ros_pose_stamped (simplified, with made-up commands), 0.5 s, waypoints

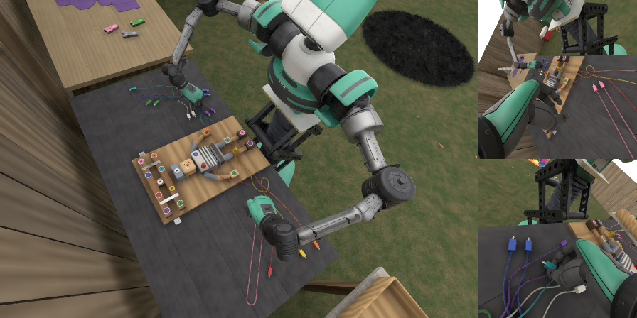R 324 -306 5, -5 -4 -100, -62 78 0, 1, tips 23 35 125, 22 59 126, 5 44 116, -9 32 67, -20 35 61. L 461 336 222, 17 -11 -98, 52 86 0, 9, tips 21 -30 124, 21 -63 125, 5 -44 116, -9 -33 67, -20 -34 60. Base. Camera 671 409 928, -34 -33 -88, -83 55 12
right_pose: {position: {x: 0.3238, y: -0.3064, z: 0.0048}, orientation: {x: 0.329, y: -0.944, z: 0.009, w: 0.028}}
right_gripper: {position: 0.0012}
right_thumb: {thumb_x: 0.0226, thumb_y: 0.0353, thumb_z: 0.1246}
right_index: {index_x: 0.0221, index_y: 0.0588, index_z: 0.1260}
right_middle: {middle_x: 0.0048, middle_y: 0.0442, middle_z: 0.1160}
right_ring: {ring_x: -0.0095, ring_y: 0.0324, ring_z: 0.0674}
right_little: {little_x: -0.0197, little_y: 0.0345, little_z: 0.0607}
left_pose: {position: {x: 0.4606, y: 0.3361, z: 0.2215}, orientation: {x: 0.267, y: 0.958, z: -0.029, w: 0.099}}
left_gripper: {position: 0.0089}
left_thumb: {thumb_x: 0.0215, thumb_y: -0.0300, thumb_z: 0.1245}
left_index: {index_x: 0.0210, index_y: -0.0634, index_z: 0.1250}
left_middle: {middle_x: 0.0045, middle_y: -0.0443, middle_z: 0.1159}
left_ring: {ring_x: -0.0089, ring_y: -0.0329, ring_z: 0.0668}
left_little: {little_x: -0.0197, little_y: -0.0345, little_z: 0.0602}
base: {forward: 0.0000, left: 0.0000, turn_left: 0.000}

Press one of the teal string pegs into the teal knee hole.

right_pose: {position: {x: 0.3240, y: -0.3064, z: 0.0035}, orientation: {x: 0.329, y: -0.944, z: 0.009, w: 0.027}}
right_gripper: {position: 0.0038}
right_thumb: {thumb_x: 0.0247, thumb_y: 0.0282, thumb_z: 0.1246}
right_index: {index_x: 0.0221, index_y: 0.0627, index_z: 0.1259}
right_middle: {middle_x: 0.0048, middle_y: 0.0443, middle_z: 0.1160}
right_ring: {ring_x: -0.0098, ring_y: 0.0324, ring_z: 0.0675}
right_little: {little_x: -0.0192, little_y: 0.0342, little_z: 0.0614}
left_pose: {position: {x: 0.4606, y: 0.3362, z: 0.2216}, orientation: {x: 0.267, y: 0.958, z: -0.029, w: 0.099}}
left_gripper: {position: 0.0093}
left_thumb: {thumb_x: 0.0218, thumb_y: -0.0296, thumb_z: 0.1244}
left_index: {index_x: 0.0210, index_y: -0.0635, index_z: 0.1250}
left_middle: {middle_x: 0.0045, middle_y: -0.0444, middle_z: 0.1159}
left_ring: {ring_x: -0.0088, ring_y: -0.0329, ring_z: 0.0675}
left_little: {little_x: -0.0191, little_y: -0.0345, little_z: 0.0602}
